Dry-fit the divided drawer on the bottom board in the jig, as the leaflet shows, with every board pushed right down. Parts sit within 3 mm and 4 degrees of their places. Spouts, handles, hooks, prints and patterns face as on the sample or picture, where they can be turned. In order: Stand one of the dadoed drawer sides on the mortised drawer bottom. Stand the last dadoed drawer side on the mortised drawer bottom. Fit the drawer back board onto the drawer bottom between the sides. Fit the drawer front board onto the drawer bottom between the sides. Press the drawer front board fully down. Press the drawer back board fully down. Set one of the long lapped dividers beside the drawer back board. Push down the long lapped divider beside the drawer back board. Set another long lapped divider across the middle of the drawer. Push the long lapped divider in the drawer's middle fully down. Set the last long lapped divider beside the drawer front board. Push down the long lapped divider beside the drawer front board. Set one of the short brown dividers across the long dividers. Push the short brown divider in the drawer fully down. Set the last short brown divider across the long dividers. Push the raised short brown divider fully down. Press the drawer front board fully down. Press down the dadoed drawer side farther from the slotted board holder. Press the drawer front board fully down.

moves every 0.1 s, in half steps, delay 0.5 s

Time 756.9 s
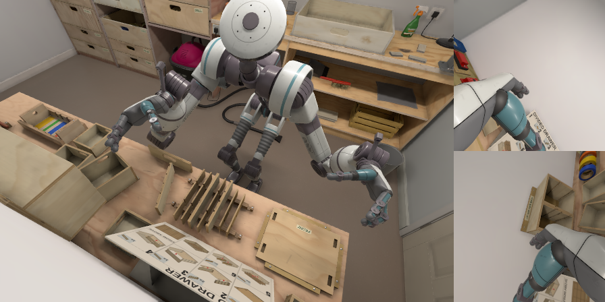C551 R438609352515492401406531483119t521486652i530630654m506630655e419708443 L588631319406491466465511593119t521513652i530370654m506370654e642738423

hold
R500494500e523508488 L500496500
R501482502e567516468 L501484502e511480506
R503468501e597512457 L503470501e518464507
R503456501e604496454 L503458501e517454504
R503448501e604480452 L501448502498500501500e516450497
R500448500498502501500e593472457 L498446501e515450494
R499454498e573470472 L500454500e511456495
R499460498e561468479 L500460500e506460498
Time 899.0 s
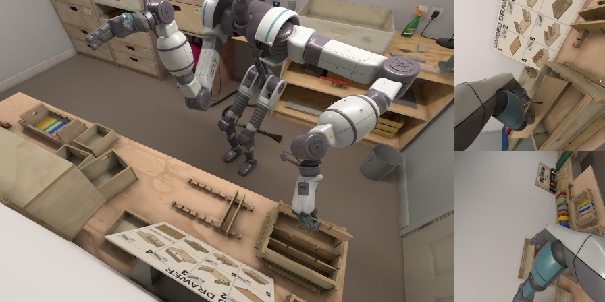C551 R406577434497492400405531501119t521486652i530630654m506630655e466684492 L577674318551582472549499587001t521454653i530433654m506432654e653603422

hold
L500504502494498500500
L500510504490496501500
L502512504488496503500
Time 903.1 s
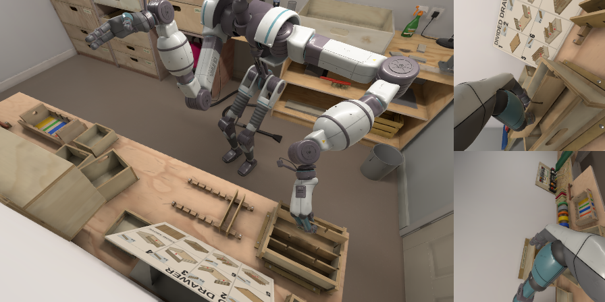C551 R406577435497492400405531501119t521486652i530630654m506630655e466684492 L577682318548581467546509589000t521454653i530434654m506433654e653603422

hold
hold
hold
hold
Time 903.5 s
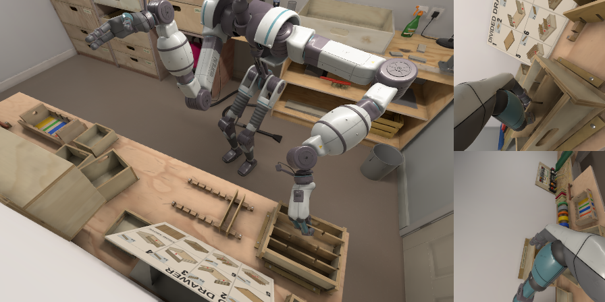C551 R406577434497492400405531501119t521486652i530630654m506630655e466684492 L577689318549581468546508589000t522454653i532434654m507433654e652605420

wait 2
Lt501485495i498508497m500506497
Lt501500500i500501500m500501500
Lt500501500i500499500m500499500
hold
Lt500500499i500499499m500499499
Lm500499500
Lt500503500i501496500m500495500
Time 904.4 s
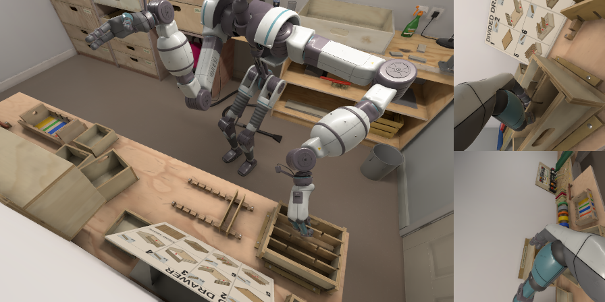C551 R406577434497492400405531501119t521486652i530630654m506630655e466684492 L577691318549581468546508589001t522454653i532434654m507432654e651605420

Lt500504500i501496500m500496500
Lt500503500
Lt500501500i499497500m500498500
Li498497501
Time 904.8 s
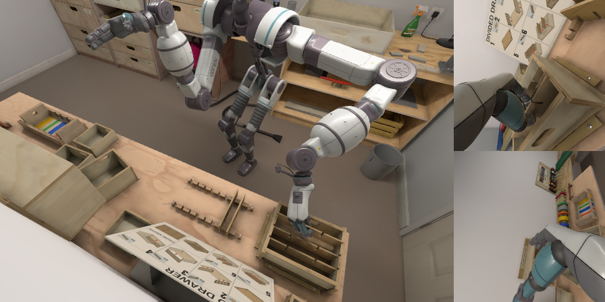C551 R406577434497492400405531501119t521486652i530630654m506630655e466684492 L577691318548581468546508589005t522456653i532432654m507431654e651605420

Li498498501m499499501
Li498499501
Li499500500
L500490500
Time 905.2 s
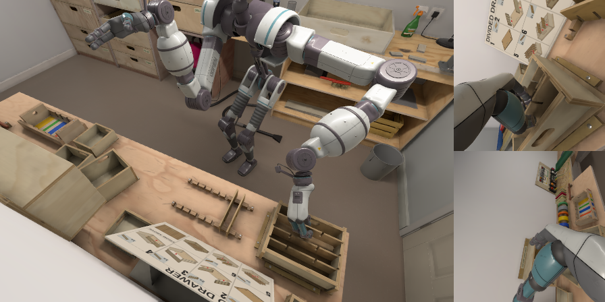C551 R406577434497492400405531501119t521486652i530630654m506630655e466684492 L577691318548581468546508589012t522460653i533428654m507427654e651605420

L500472500
L500458500t499498501i500504500m500504500
L500456500t499497501i500505500m500506500
L504468502502500498500t500496501i500505500m500506500
L508486502506498496500t500494500i500505500m500506500
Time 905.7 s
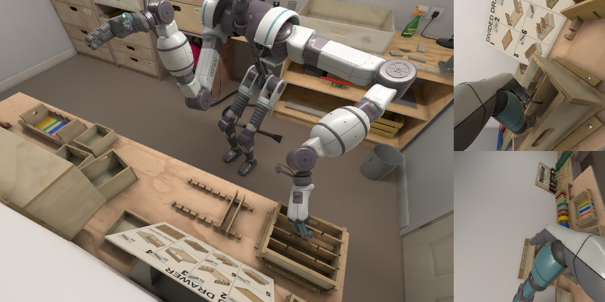C551 R406577434497492400405531501119t521486652i530630654m506630655e466684492 L577691318548581468546508589014t522460653i530425655m506425655e651605420

L508498502510498497500t500494500i500505500m500505500
L508500502510498497500t500494500i500505500
L508506502506498498500t500497499i500502499m500502499
L504516502t501492497i499505498m500503498
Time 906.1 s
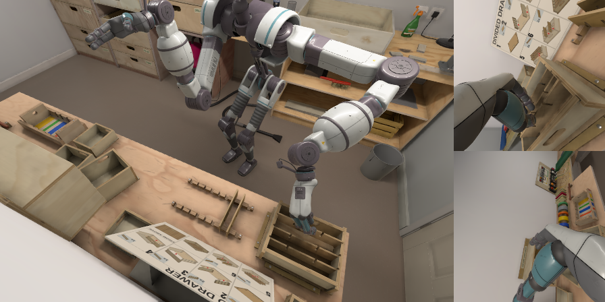C551 R406577434497492400405531501119t521486652i530630654m506630655e466684492 L577682318548581468546508588008t521458654i530429655m506430655e653603421

L502524500t501489496i499507497m500503498
L500528500t501486496i499510497m500504499
L500530498t501494499i500505499m500501500
L502530498t501498499i500503499m500499500
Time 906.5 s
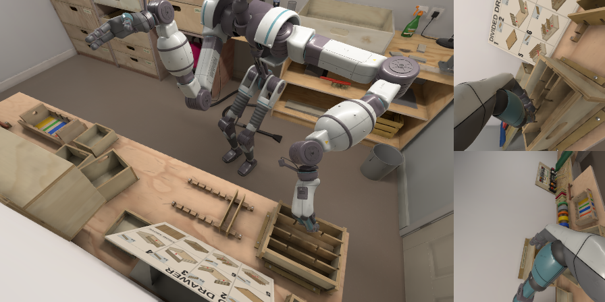C551 R406577434497492400405531501119t521486652i530630654m506630655e466684492 L579681319551582473545501589000t521451654i530434655m506435655e653603421

L502522500t501500499i501501499m500498500
Lt501498499
L502514500t501497499i501501500m500500501
Li500502500
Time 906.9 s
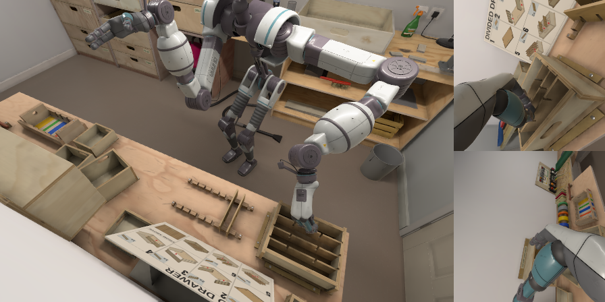C551 R406577434497492400405531501119t521486652i530630654m506630655e466684492 L579686319551582474545501590000t521448653i529435655m506438654e652604421

Lm500501500
hold
hold
L502496500
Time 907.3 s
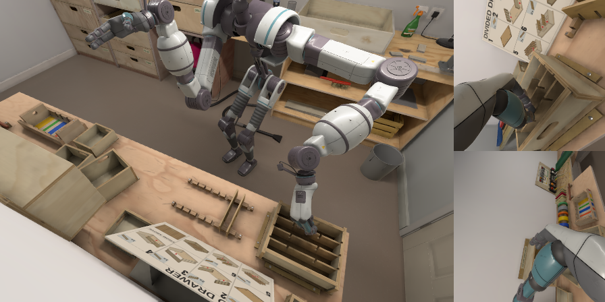C551 R406576435497492400405531501119t521486652i530630654m506630655e466684492 L579688319551582473544502590000t521450653i530435654m506436654e651604420

L500474500504502498500
L492444500502506500500
L482428505500512500500i500501499e515494515
L465448510500524500500t500500499i500498500m500497500
L451480511500532500500t500506500i500491501m500491500
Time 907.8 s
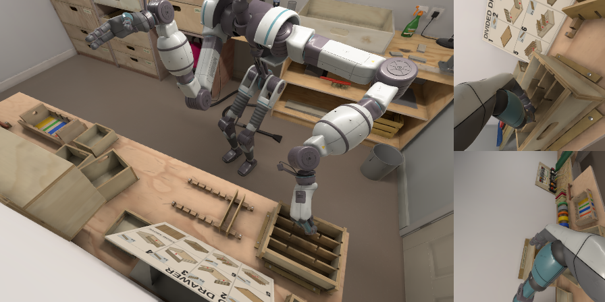C551 R405577435497492400405531501119t521486652i530630654m506630655e466684492 L579688319551582473544502590000t521451653i530436655m506437654e651604420

L447500511500536500500t500510500i500487501m500489500
L445502509500538500500i500491500m500491501
L447500509500538500500
L447500511500538502500i500500499m500498500
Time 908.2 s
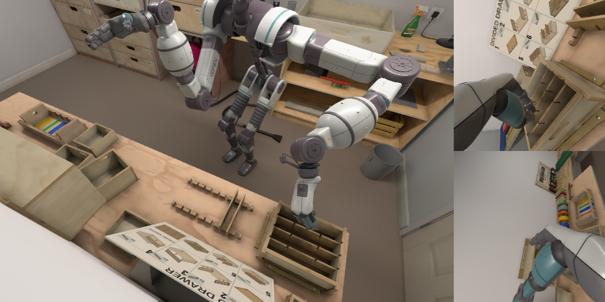C551 R406576434497492400405531501119t521486652i530630654m506630655e466684492 L576676320549582470551501586000t521450653i530435655m506437654e654603422

L449500511500536502500t501500501i500501500
L449500511500536502500i500501500
L447500509502538500500
L447502509502538500500
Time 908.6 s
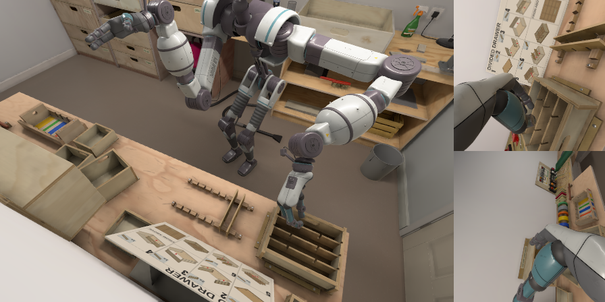C551 R406577434497492400405531501119t521486652i530630654m506630655e466684492 L564676322540582458572500569014t521459653i530424655m505426655e654602423

L447502509500538502500
L447500509500538502500
L449500509500538500500
L449500509500536500500
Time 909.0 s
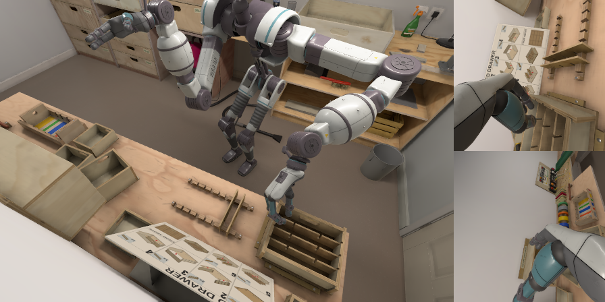C551 R406577434497492400405531501119t521486652i530630654m506630655e466684492 L553675324527582449589500546015t521460653i530425655m505425654e654602423

L447502509502536500500
L447502509502538500500
L448500507500538502500
L448500507500538502500
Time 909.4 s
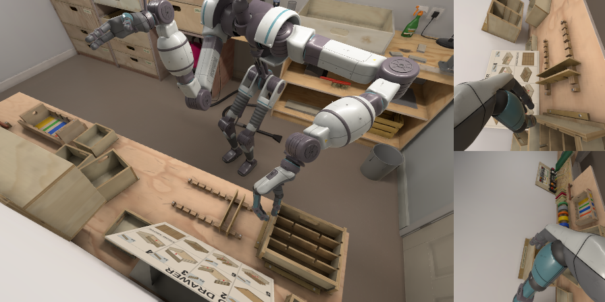C551 R406577434497492400405531501119t521486652i530630654m506630655e466684492 L540675326511582443598500519015t521460653i530425655m505425654e652603420

L450500507500538500500
L450504507500536500500
L456526506500532500500
L466546504500524500500
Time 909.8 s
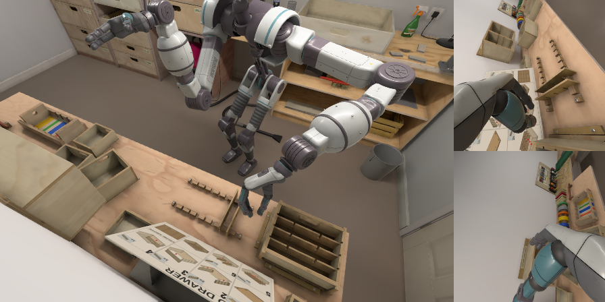C551 R406577434497492400405531501119t521486652i530630654m506630655e466684492 L528676328495582443600500491015t521460653i530425655m505425654e648606416

L482552503500514500500
L494542502
L500524500
L500506500
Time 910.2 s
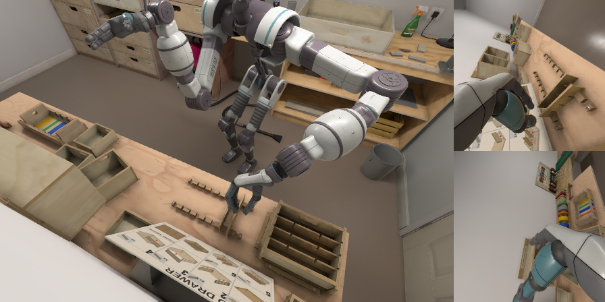C551 R406577434497492400405531501119t521486652i530630654m506630655e466684492 L516676329479581446594501465015t521460653i530425655m505425654e641610411

hold
hold
hold
L500514502
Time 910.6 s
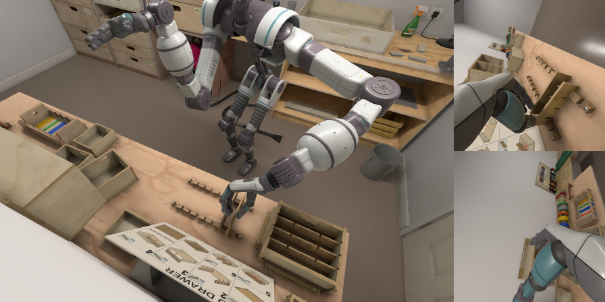C551 R406577434497492400405531501119t521486652i530630654m506630655e466684492 L513686330474582448590500456015t521460653i530425655m505425654e637615408

L502530504502502498500
L502540504
L502540500
L504536498
L506530498
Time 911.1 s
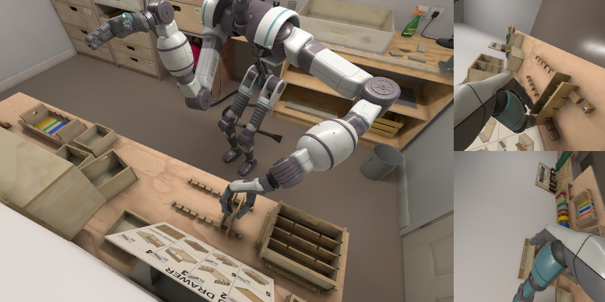C551 R406577434497492400405531501119t521486652i530630654m506630655e466684492 L512687330474581448590500456015t521460653i530425655m505425654e636615407

L504518498
hold
hold
Lm501497502
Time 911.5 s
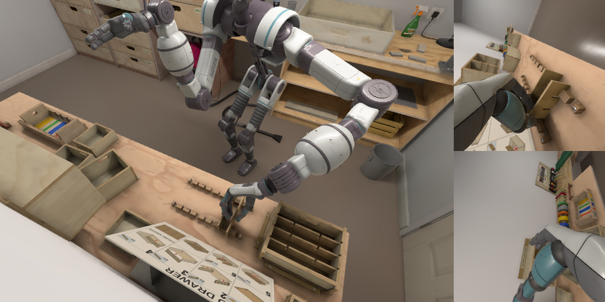C551 R406577434497492400405531501119t521486652i530630654m506630655e466684492 L513695330475582449590500456015t521460653i530425655m505425654e635617407

Lt500497500i500502500m500499502
Lt500494500i500505500m500503501
Lt500494500i500505500m500504500
Lt500494500i500506500m500505500
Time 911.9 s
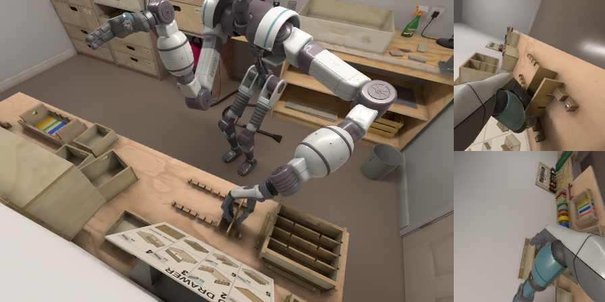C551 R406577434497492400405531501119t521486652i530630654m506630655e466684492 L514698330474582449590501456013t521460653i530425655m505427653e635618407

Lt500494500i500506500m500505500
Lt500496499i500503499m500501500
Lt501489496i499506497m500502498
Lt502483493i499510495m501504497
Lt502482493i499511495m501505497
